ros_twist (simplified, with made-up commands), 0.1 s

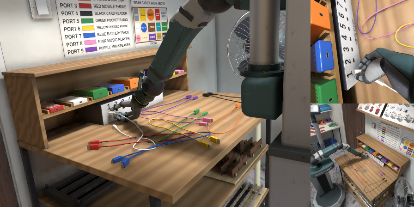R 102 787 826, -34 93 -15, 54 6 -84, 20, tips 15 29 124, 24 65 125, 6 64 125. Base. Camera -608 7 1117, 75 61 -25, 61 -79 -8

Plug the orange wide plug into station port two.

twist: {linear: {x: 0.022, y: -0.043, z: 0.006}, angular: {x: -0.01, y: -0.01, z: -0.09}}
gripper: {position: 0.020}
thumb: {thumb_x: 0.000, thumb_y: 0.000, thumb_z: 0.000}
index: {index_x: 0.000, index_y: 0.000, index_z: 0.000}
middle: {middle_x: 0.000, middle_y: 0.000, middle_z: 0.000}
cmd_vel: {linear: {x: 0.000, y: 0.000}, angular: {z: 0.00}}
